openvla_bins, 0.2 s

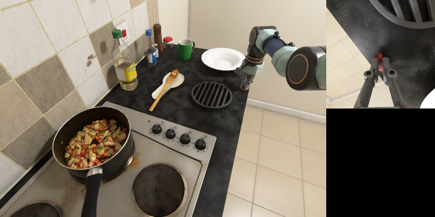R 379 -104 803, 6 69 72, -61 -55 58, 7. Base. Camera 537, -6 -69 -72

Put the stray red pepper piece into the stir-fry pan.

128 125 126 128 128 128 22 128 128 128
